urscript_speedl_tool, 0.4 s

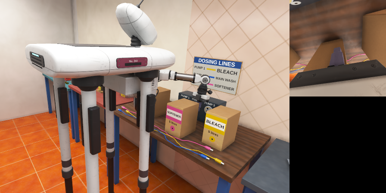R 407 466 1218, -10 99 -4, 67 4 -75, 0. Base. Camera 624, 1 30 95, 100 -5 0

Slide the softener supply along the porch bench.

speedl(in_tool([-0.017, 0.102, -0.026, 0.16, 0.11, -0.02]), a=5)
rq_move(254)
set_base([0.001, 0.000, 0.000])
